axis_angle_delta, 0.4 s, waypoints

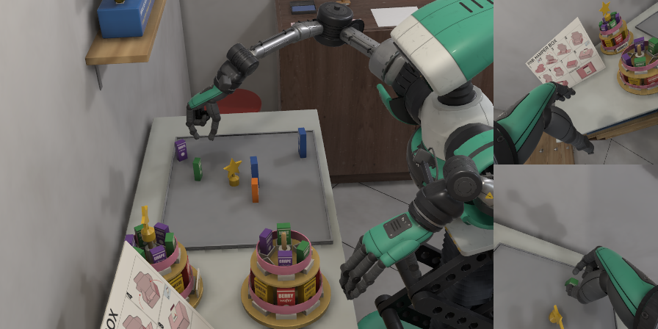R 597 -268 174, 5 16 -99, 94 -35 -1, 11, tips 16 28 124, 15 65 125, 6 44 74, -10 40 66, -21 39 60. L 351 382 260, 0 0 -100, -100 0 0, 96, tips 15 12 123, 21 -106 124, 4 -106 125, -13 -107 122, -28 -104 102. Base. Camera 632 1090 1009, -8 -82 -57, -99 14 -6

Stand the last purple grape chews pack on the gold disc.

right position: 2.9 -8.4 -2.3; rotation: 0.26 -0.17 -0.95 24.1; gripper: 1.2; thumb: 0.0 0.0 0.0; index: 0.0 0.0 0.0; middle: 0.0 0.0 -0.1; little: 0.0 0.0 0.0
left position: 0.0 0.0 0.0
base: 0.0 0.0 0.0
